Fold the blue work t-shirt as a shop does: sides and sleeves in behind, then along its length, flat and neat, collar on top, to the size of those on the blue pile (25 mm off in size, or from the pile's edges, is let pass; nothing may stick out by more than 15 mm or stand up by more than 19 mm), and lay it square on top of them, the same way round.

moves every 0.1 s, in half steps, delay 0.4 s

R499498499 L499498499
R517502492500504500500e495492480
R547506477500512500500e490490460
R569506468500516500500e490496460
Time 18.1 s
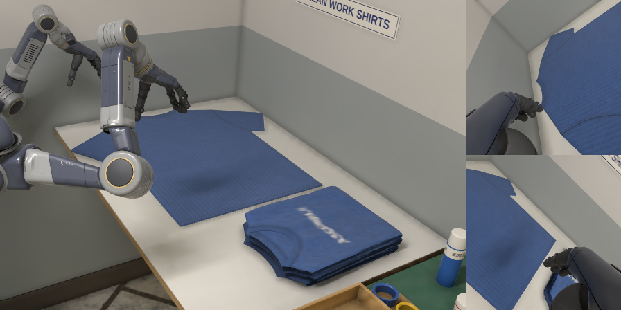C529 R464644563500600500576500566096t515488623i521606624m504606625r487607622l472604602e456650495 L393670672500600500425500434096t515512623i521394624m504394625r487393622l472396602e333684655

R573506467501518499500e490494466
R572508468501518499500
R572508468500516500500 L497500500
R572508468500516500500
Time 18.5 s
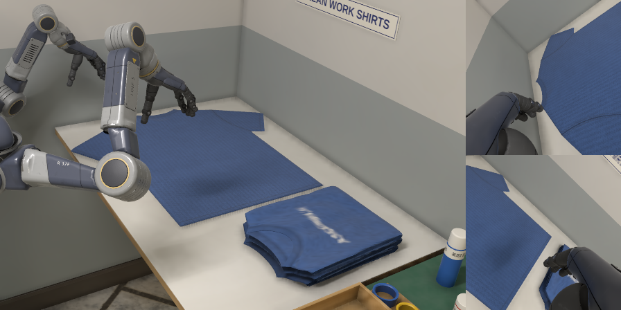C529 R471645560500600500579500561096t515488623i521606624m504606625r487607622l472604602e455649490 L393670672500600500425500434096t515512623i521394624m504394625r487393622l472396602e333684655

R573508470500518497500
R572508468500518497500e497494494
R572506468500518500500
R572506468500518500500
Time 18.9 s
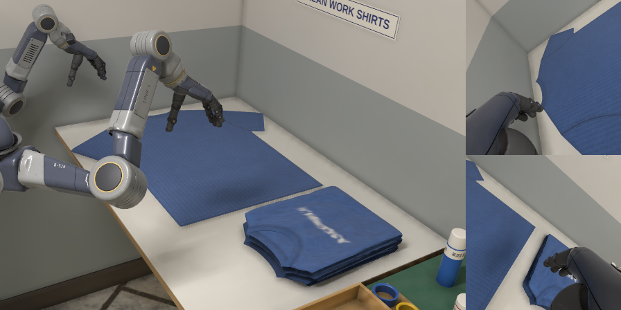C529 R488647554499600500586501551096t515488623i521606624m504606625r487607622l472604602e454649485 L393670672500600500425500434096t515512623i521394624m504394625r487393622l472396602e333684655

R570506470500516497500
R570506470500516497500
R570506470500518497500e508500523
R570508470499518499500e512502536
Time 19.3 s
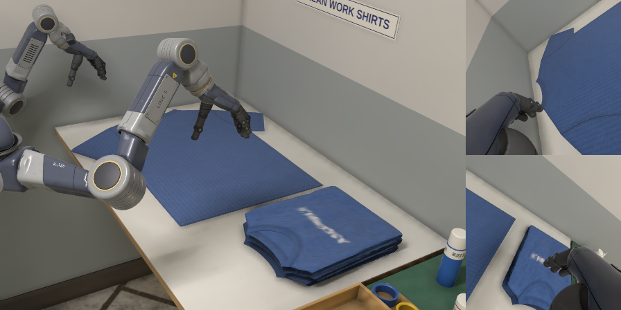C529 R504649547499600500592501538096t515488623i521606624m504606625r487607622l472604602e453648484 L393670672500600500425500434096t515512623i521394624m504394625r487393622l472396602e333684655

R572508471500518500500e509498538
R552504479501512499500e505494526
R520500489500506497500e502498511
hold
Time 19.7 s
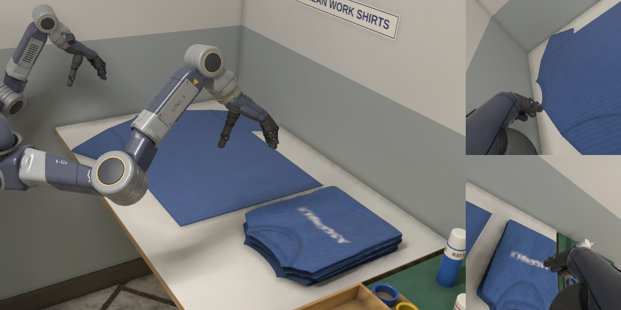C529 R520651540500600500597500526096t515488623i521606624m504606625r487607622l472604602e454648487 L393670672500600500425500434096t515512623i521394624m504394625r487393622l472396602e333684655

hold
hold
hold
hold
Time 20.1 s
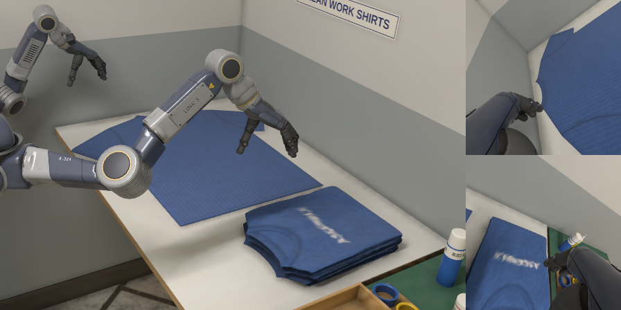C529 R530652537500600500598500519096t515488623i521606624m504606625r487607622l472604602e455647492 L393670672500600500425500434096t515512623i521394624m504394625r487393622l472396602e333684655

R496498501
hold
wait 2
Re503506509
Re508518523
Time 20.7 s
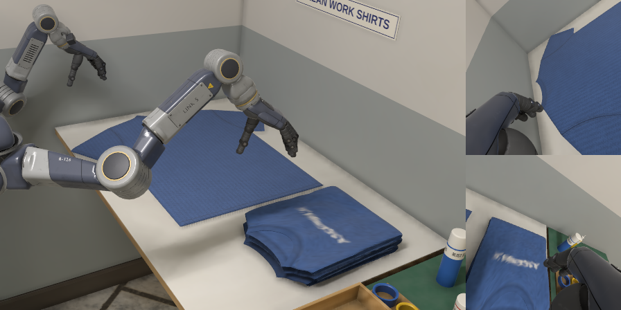C529 R530652537500600500598500519096t515488623i521606624m504606625r487607622l472604602e455647492 L393670672500600500425500434096t515512623i521394624m504394625r487393622l472396602e333684655

Re509524530
R497498500e509520533
Re507524537
hold
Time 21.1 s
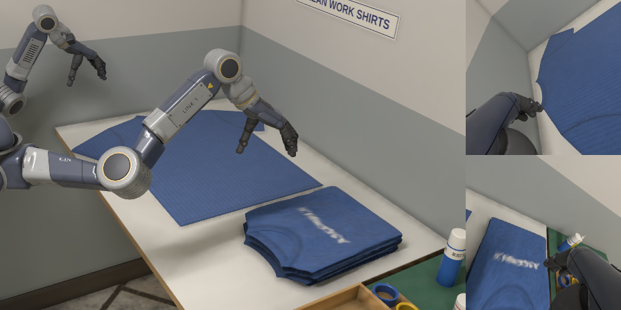C529 R529652537500600500598500519096t515488623i521606624m504606625r487607622l472604602e456648492 L393670672500600500425500434096t515512623i521394624m504394625r487393622l472396602e333684655

hold
hold
B503499498
B512494490
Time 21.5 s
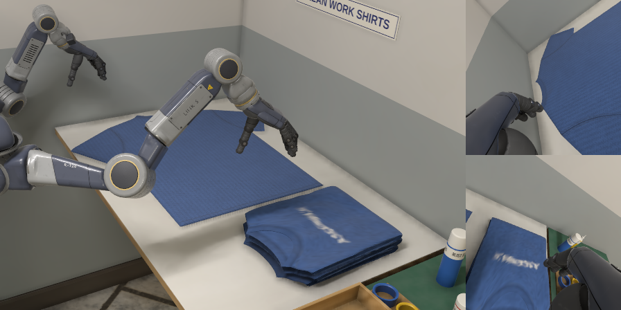C529 R529652537500600501598500519096t515488623i521606624m504606625r487607622l472604602e457653499 L393670672500600500425500434096t515512623i521394624m504394625r487393622l472396602e333684655

B524488479
B535482470
B541479466
B541479466
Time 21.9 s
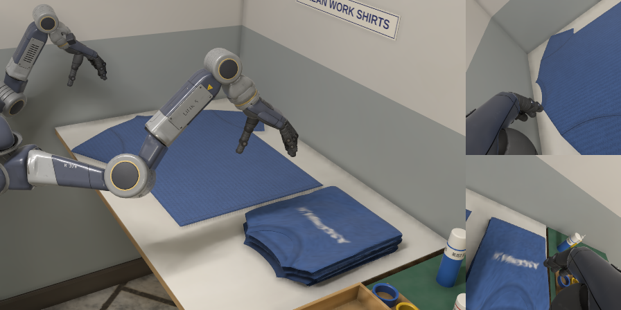C529 R530651536500600500598500518096t515488623i521606624m504606625r487607622l472604602e458654499 L394670672500600500424500435096t515512623i521394624m504394625r487393622l472396602e333684655

B534482471
B523488480
hold
hold
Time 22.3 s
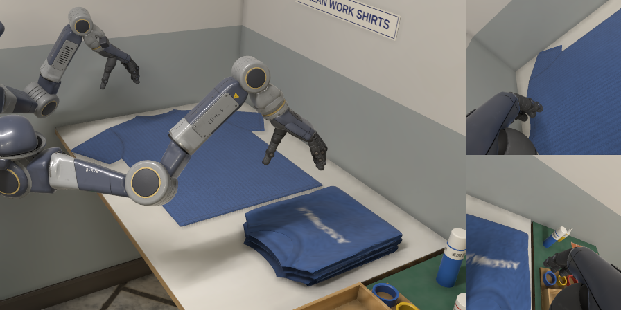C529 R547652523500600500600500509096t515488623i521606624m504606625r487607622l472604602e469654493 L425670670500600500419499442096t515512623i521394624m504394625r487393622l472396602e358684658

hold
hold
hold
hold
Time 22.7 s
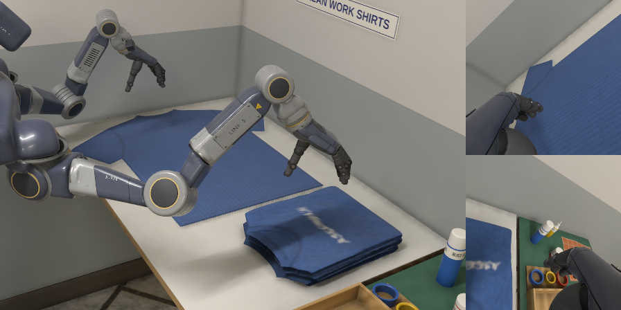C529 R555652514500600500600500504096t515488623i521606624m504606625r487607622l472604602e478654487 L440670667499600500416500446096t515512623i521394624m504394625r487393622l472396602e377684659

hold
hold
hold
hold
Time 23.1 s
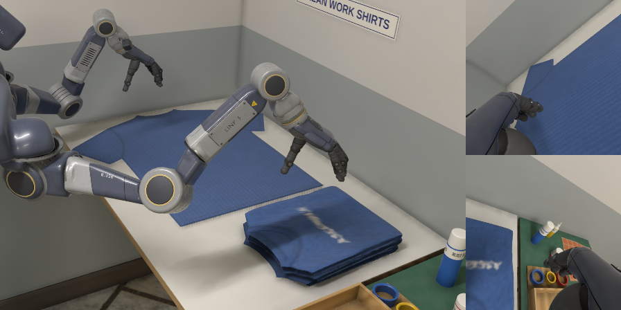C529 R555652514500600500600500504096t515488623i521606624m504606625r487607622l472604602e478654487 L439670667500600500416500446096t515512623i521394624m504394625r487393622l472396602e377684659

hold
hold
R497500500e500500500 L497500500e497500497
Re501498499 Le494498497
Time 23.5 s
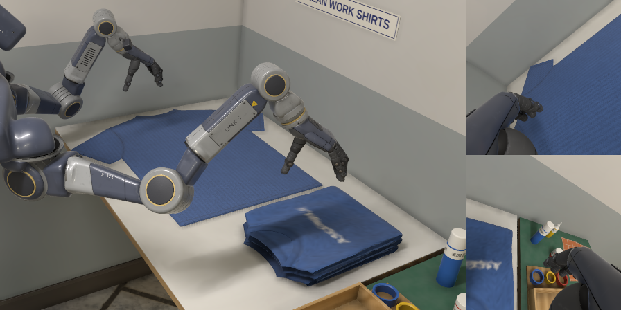C529 R554652514500600500600500504096t515488623i521606624m504606625r487607622l472604602e478654487 L439670667500600500416500446096t515512623i521394624m504394625r487393622l472396602e377684659

Re500498497 Le493498496
Re500498497 L497502500e492498494
Re499496496 Le489496491
Re497494494 Le488494490
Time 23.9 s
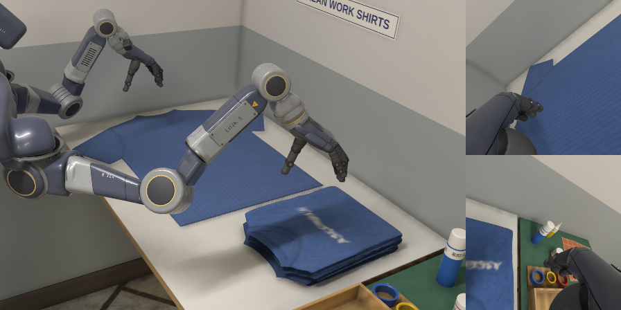C529 R555652514500600500600500504096t515488623i521606624m504606625r487607622l472604602e478654487 L439670667500600500416500446096t515512623i521394624m504394625r487393622l472396602e376684659

Re497494494 Le488492490
Re496494496 Le486492488
Re496492496 L499500499e485490487
Re496490496 Le485490487
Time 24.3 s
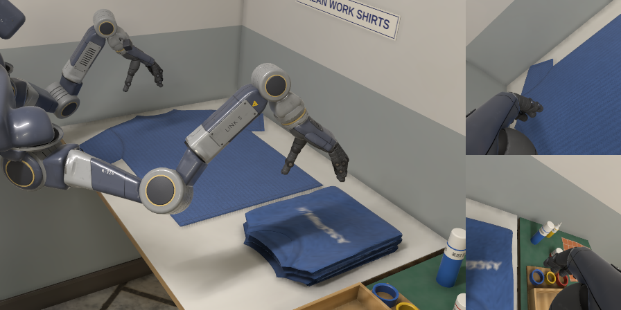C529 R555652514500600500600500504096t515488623i521606624m504606625r487607622l472604602e477653486 L439670668500600500416500446096t515512623i521394624m504394625r487393622l472396602e375683657

Re494490497 Le486490485
Re494490497 Le485488484
Re493488498 Le485488484
Re493488498 Le486488485
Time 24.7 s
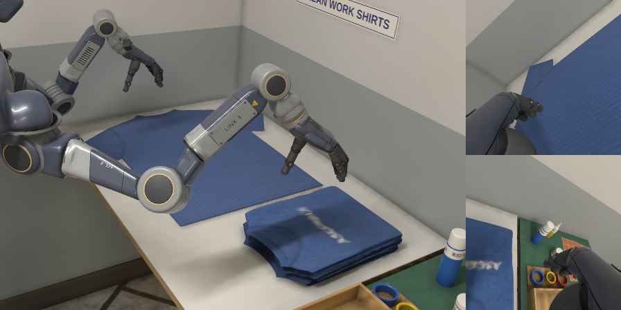C529 R555652514500600500600500504096t515488623i521606624m504606625r487607622l472604602e476651484 L439670667500600500416500446096t515512623i521394624m504394625r487393622l472396602e371681655

Re493490498 L497498500e488488487
Re494490500 Le489488488
R497496500e496490501 Le493490490
Re497492500 Le495494491
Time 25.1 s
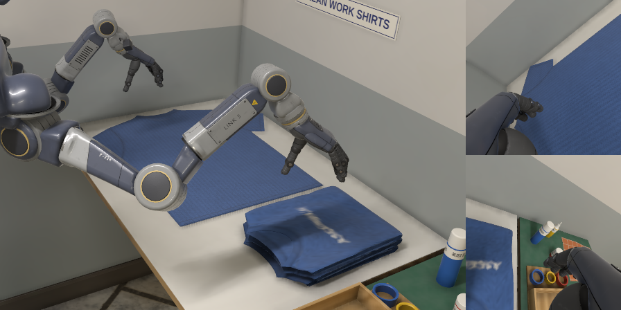C529 R555652514500600500600500504096t515488623i521606624m504606625r487607622l472604602e475649483 L439670667500600500416500446096t515512623i521394624m504394625r487393622l472396602e368678652

hold
Re500496503 L497498500e499496499
hold
hold
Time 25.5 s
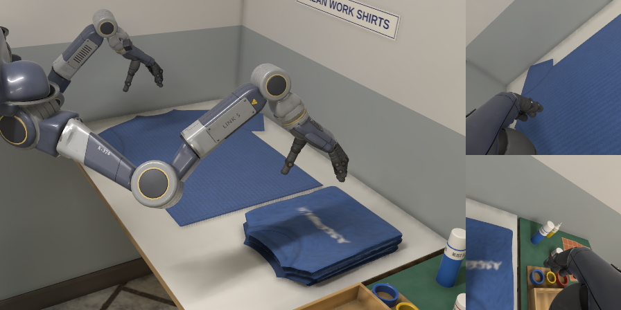C529 R554652514500600500600500504096t515488623i521606624m504606625r487607622l472604602e473647482 L439670667500600500416500446096t515512623i521394624m504394625r487393622l472396602e365676649

hold
hold
R484500509500498500500t500507501i500493501m500492500r500493500l500495503 L489500497t500493501i500507501m500508500r500508500l500505503
R471504519500496500500t500512501i500488501m500488500r500488500l500491505 L478502494t500489501i500512501m500512500r500512500l500509505
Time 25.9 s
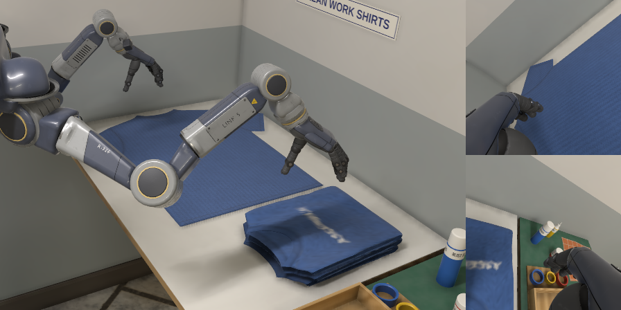C529 R554652514500600500600500504096t515488623i521606624m504606625r487607622l472604602e473647482 L439670667500600500416500446096t515512623i521394624m504394625r487393622l472396602e365676648

R464508523500494500500t500512501i500487501m500488500r500488500 L472504493t500488501i500513501m500512500r500512500
R461508526500492500500t500512500i500488500m500488500r500488500l501490504 L469504493t500487500i500512500m500512500r500512500l501510504
R458512528500492500500t500512500i500489500m500488500r500488500l501490503 L468506492t500488500i500511500m500512500r500512500l501510503
R455514531500492500500t500512500i500489500m500488500r500488500l501491502 L466508490t500488500i500511500m500512500r500512500l500509502
R454516533500490500500t500506500i500498500m500499500r500494500l500494501 L465510489t500494500i500502500m500502500r500506500l500506501
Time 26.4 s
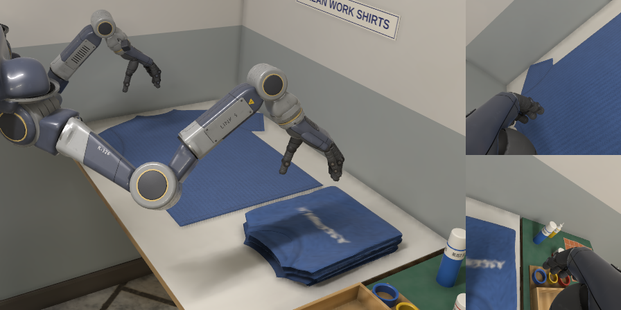C529 R552653516500600500600500506090t515494624i521598626m504600625r488600622l472600605e472649482 L437670667500600500416500446089t515506624i521402626m504401625r488400622l472400605e363677647

R452518534500490500500t501518498i500492499m500496499r500496500l500496500 L464510490t501482498i500508499m500504499r500504500l500504500
R451520535501490501500t500501500i500499500m500499500e487524501 L462512492t500499500i500502500m500501500l500503500
R449522537501490501500t501514498i500490499m500493499 L461514490t501486498i500510499m500507499
R447526537500490500500t499494500i500501500m500498500 L462516489t499506500i500498500m500502500
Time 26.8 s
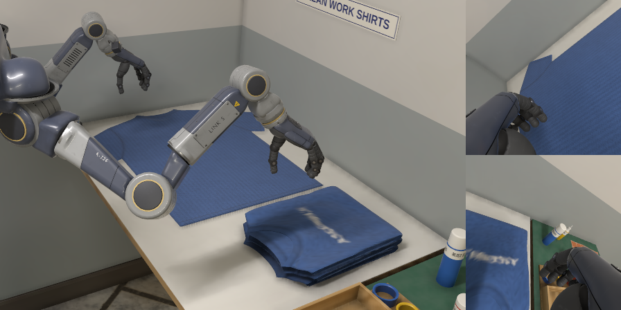C529 R543656522501600500599499512060t515509624i521584626m504585625r488585622l473587609e470655482 L431672665500600500416500446060t515491624i521416626m504416625r488415622l473413609e359680645

R447528537499488501500t500495500 L462518489t499505500i500498500
R448530538499488501500 L464518490
R448530538501488501500t500496501 L464520490
R448532538501488501500 L464522490
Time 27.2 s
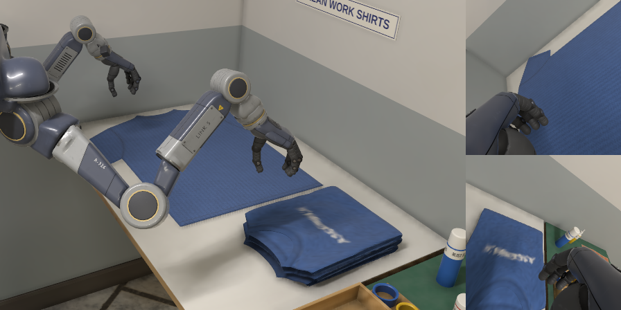C529 R533660530501600500598499519047t515518624i521579625m504581625r488581622l473583609e467661482 L423675663500600500416500446046t516482624i521422625m504419625r488419622l472417609e354685640

R448534538500488500500 L464522490
R449536537500488500500e479528504 L465522492
R451536535500488500500 L468522492
R452536534500488500500 L469524493
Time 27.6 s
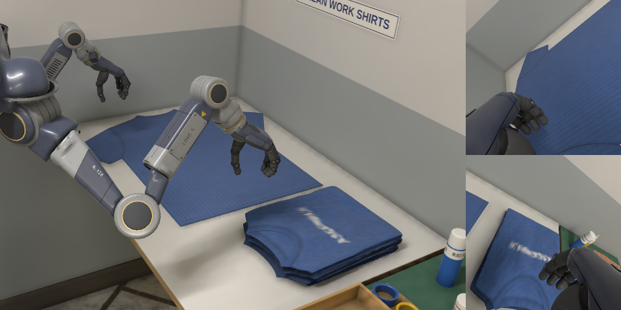C529 R521667538500600500596500528051t515514624i521580625m504580625r488581622l473583609e463669484 L415679661500600500416500446051t515486624i521420625m504420625r488419622l472417609e349690634

R454538533500490500500 L471526492
R455542531500492500500 L472528493
R457542530501492501500 L473530495
R459544530501492501500 L475532494
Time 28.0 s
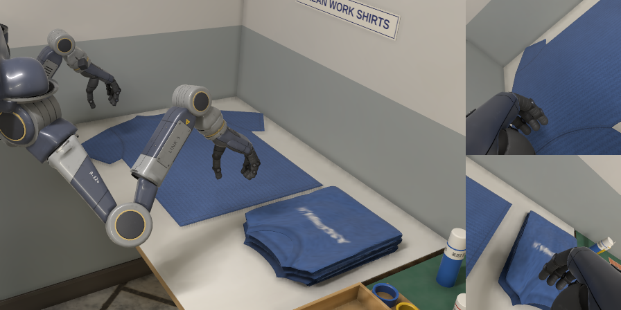C529 R510675546501600500593500536052t515513625i521580625m504580625r488581622l473583609e458675485 L408684659500600500416500446051t515486624i521420625m504420625r488419622l472417609e345695624

R462546527500492500500 L476532492
R464544526500492500500 L478532494
R465544524500492500500e469520502 L479530495
R468542522500492500500 L480530497
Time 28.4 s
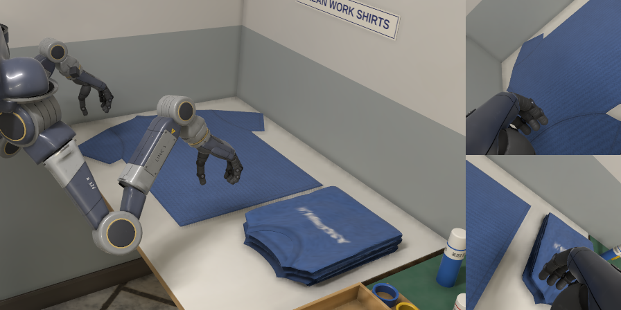C529 R501684553500600500590500543052t515513625i521580625m504580625r488581622l473583609e451682488 L402691657500600500416500446051t515486624i521420625m504420625r488419622l472417609e343698613

R470540520500494500500 L483530497
R474538519500494500500 L486528497
R475536518500494500500 L486526497
R478534515500496500500 L487524498
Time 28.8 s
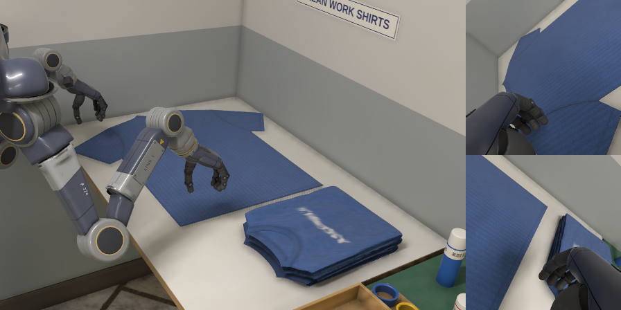C529 R493694559500600500588500548052t515513625i521580625m504580625r488581622l473583609e443688489 L397698656500600500416500446051t515486624i521420625m504420625r488419622l472417609e344701600

R481528512500496500500 L489520497
R489516505 L494512497
hold
hold
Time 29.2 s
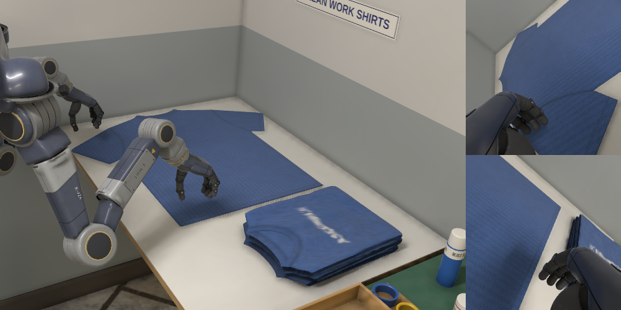C529 R487703564500600500585500552052t515513625i521580625m504580625r488581622l473583609e436693490 L394704656500600500416500446051t515486624i521420625m504420625r488419622l472417609e346701590

hold
hold
hold
L497496500
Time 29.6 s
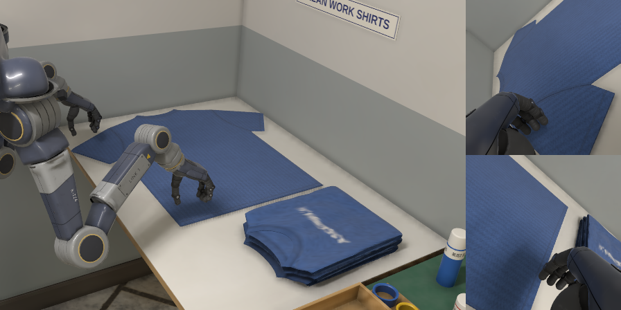C529 R485707565500600500584500554052t515513625i521580625m504580625r488581622l473583609e432694491 L393707655500600500416500446051t515486624i521420625m504420625r488419622l472417609e347701586

R500498497
hold
R499500499
hold
L499500499
R499506499 L499506499
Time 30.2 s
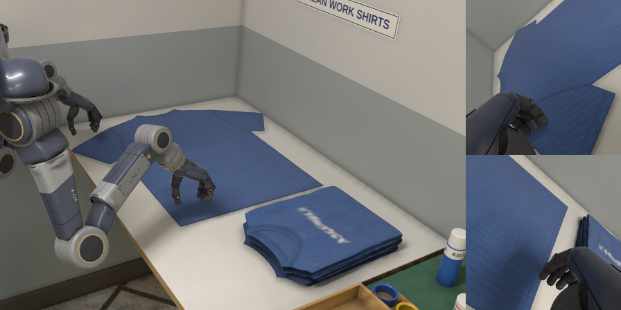C529 R485707565500600500584500554052t515513625i521580625m504580625r488581622l473583609e432694491 L393707655500600500416500446051t515486624i521420625m504420625r488419622l472417609e347701587

R499512499 L499512499
R497516500 L497518500
R499520501 L499520501
R500522500 L499524501
R499524499 L499524501
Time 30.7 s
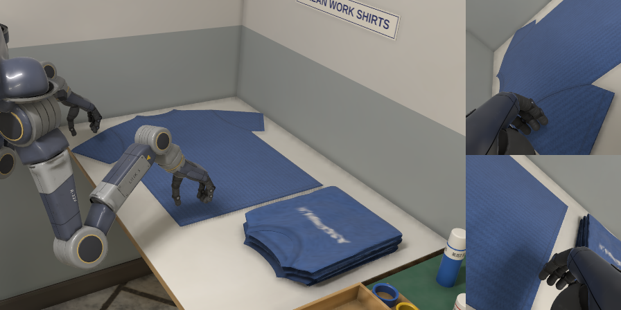C529 R485708565500600500584500554052t515513625i521580625m504580625r488581622l473583609e431695491 L393708655500600500416500446051t515486624i521420625m504420625r488419622l472417609e347701586

R499526499 L497524500
R500526500 L497524500
R500522500e487502498 L499524501
R500520500e487502498 L499522501
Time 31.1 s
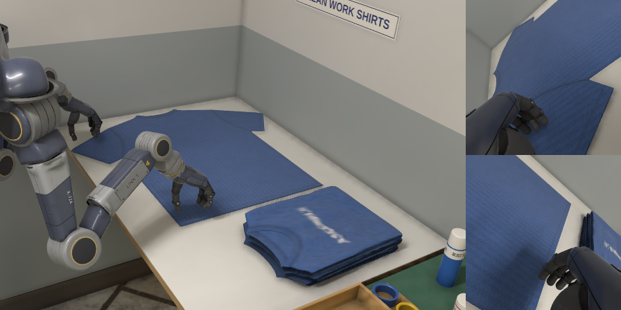C529 R485713565500600500584500554052t515513625i521580625m504580625r488581622l473583609e428696491 L393713656500600500416500446051t515486624i521420625m504420625r488419622l472417609e348700583

R499518499e487504501 L499520501
R499514499 L499514499
R499508499 L499508499
hold
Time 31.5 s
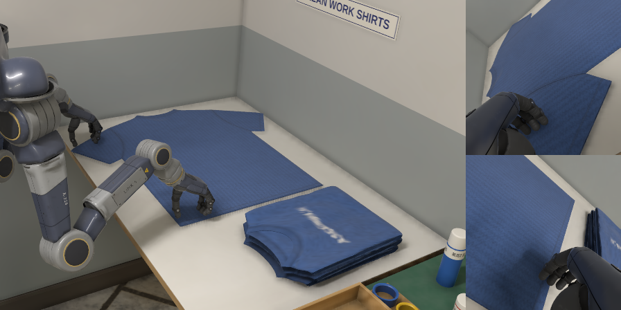C529 R485718565500600500584500554052t515513625i521580625m504580625r488581622l473583609e423697491 L393718656500600500416500446051t515486624i521420625m504420625r488419622l472417609e349699579

hold
hold
R499500499
R499502499 L497502500e509498497
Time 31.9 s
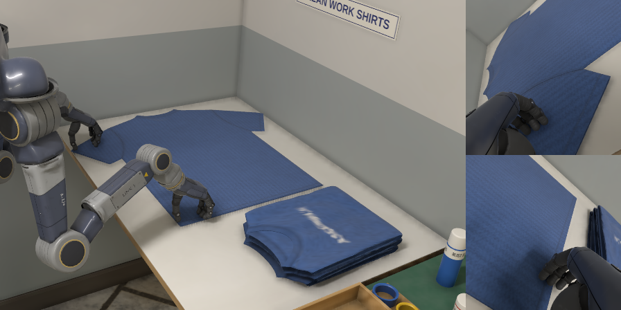C529 R486721565500600500584500554052t515513625i521580625m504580625r488581622l473583609e421698492 L393721656500600500416500446051t515486624i521420625m504420625r488419622l472417609e350699577

R499504499 L497504500
R499504499 L499504499
Rm500500501
L500502500
Ri500501501
Rm500501501 Lm500499501
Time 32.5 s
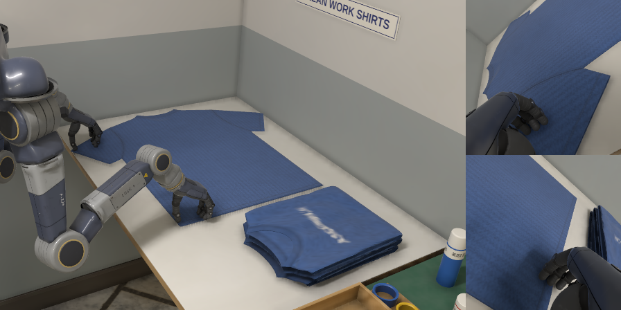C529 R486721565500600500584500554052t515513625i521580625m504580625r488581622l473583609e420698492 L393721656500600500416500446051t515486624i521420625m504420625r488419622l472417609e351699576

R499504501t500505499i500496500m500496500r500496500l500496500 Lt500496501i500504501m500503501r500504500l500504500
R501504501498500504500t500505500i500495500m500495500r500495500l500495500 L501502501t500495500i500505500m500504500r500505500
R503504503t500505500i500495500m500495500r500495500l500495500 L504502502497500503500m500505500r500505500l500504500
R503504503t500504500i500495500m500495500r500495500l500495500 L504502502t500495500i500506500m500505500r500505500l500504500
R501504501t500504500i500494500m500495500r500495500l500495500 L503502503i500505500m500504500r500505500l500504500
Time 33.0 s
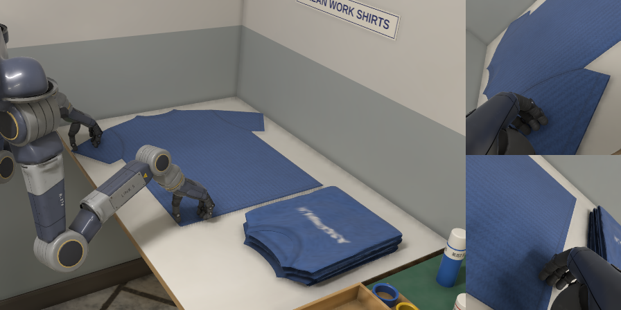C529 R486721565501600500584499554051t515513625i521580626m504580625r488581622l473583609e420698492 L393721656500600500416500446051t515487624i521420625m504420625r488419622l472418609e351699576

R501504501t500504500i500494500m500495500r500495500l500495500 L504502502t500496500i500505500m500504500r500505500l500505500
R503504503t500504500i500494500m500496500r500495500l500495500 L504502502t500496500i500506500m500505500r500505500l500505500
R504504502t500504500i500494500m500496500r500495500l500495500 L504502502t500496500i500505500r500505500l500505500
R503504503t500504500i500494500m500496500r500495500l500495500 L504502502t500496500i500505500m500504500r500505500l500505500
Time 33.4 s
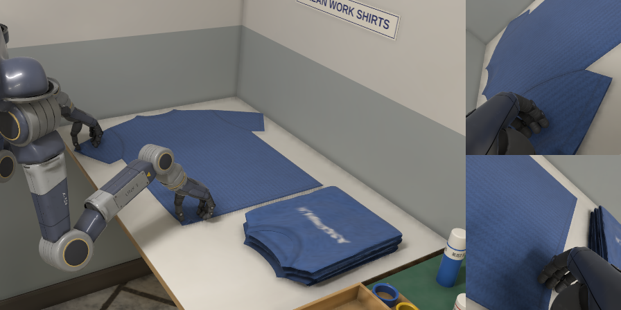C529 R487721566499600500584501554040t515519624i521574626m504574625r488575622l473576609e423697491 L394721657499600499416499446040t515481624i521426626m504426625r488426622l472423609e350699578

R501504501t500504500i500494500m500496501r500495500l500495500 L503502503t500496500i500506500m500505500r500505500l500505500
R503504500t500505500i500494500m500496501r500495500l500495500 L503502503t500495500i500506500r500505500l500505500
R504504502t500505500i500494500m500496500r500495500l500495500 L504502502t500495500i500506500m500504500r500505500l500506500
R503504503t499505500i500493500m500495500r500495500l500495500 L504504502t500495500i500506500m500504500r500505500l500506500
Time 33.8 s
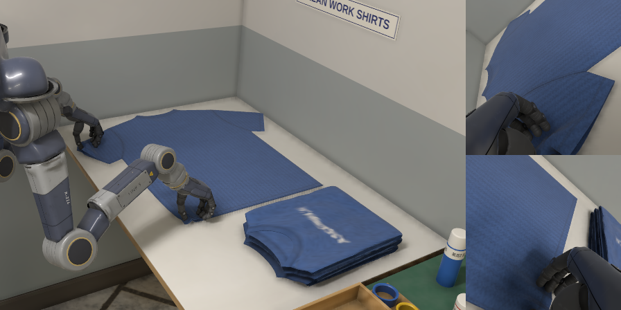C529 R488721567499600500584501554029t515523624i521567626m504568625r488568622l473570609e425697491 L395721658499600499416499446030t515477624i521431626m504431625r488432622l472429609e349699580

R501504501t499505500i500493500m500495500r500495500l500495500 L504504502t500495500i500506500m500504500r500505500l501506500
R503504500499500501500t500505500i500493499m500496500r500495500l500495500 L504502502t500495500i500506500m500504501r500505500l501506500
R504504502t500506500i500493499m500495500r500495500l500495500 L503502503t500495500i500507500m500504501r500505500l500506500
R503504503t500506499i500493499m500495500r500495500l500495500 L503504503t500495500i500507499m500505500r500505500l500505500
